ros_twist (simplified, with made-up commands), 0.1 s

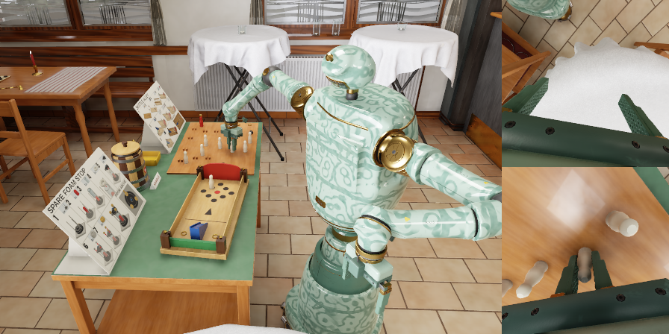R 177 -723 38, 1 -1 -100, -41 91 -1, 21. L 336 421 199, 0 0 -100, 0 100 0, 110. Base. Camera 868 882 942, -38 -77 -51, -89 45 -2

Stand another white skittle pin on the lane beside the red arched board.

right_twist: {linear: {x: 0.005, y: 0.015, z: 0.119}, angular: {x: 0.00, y: 0.00, z: 0.00}}
right_gripper: {position: 0.001}
left_twist: {linear: {x: 0.000, y: 0.000, z: 0.000}, angular: {x: 0.00, y: 0.00, z: 0.00}}
left_gripper: {position: 0.110}
cmd_vel: {linear: {x: 0.000, y: 0.000}, angular: {z: 0.00}}
